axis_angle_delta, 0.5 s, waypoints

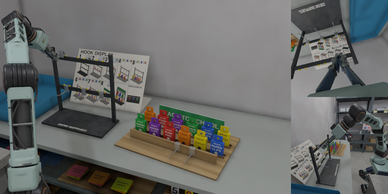R 612 368 330, 71 4 -71, -5 100 0, 2. Base. Camera -437 -622 780, 81 41 -43, 45 -89 -1

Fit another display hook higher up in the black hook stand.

position: 1.3 0.2 -1.1; rotation: -0.85 -0.33 -0.40 0.4; gripper: 0.0
base: 0.0 0.0 0.0
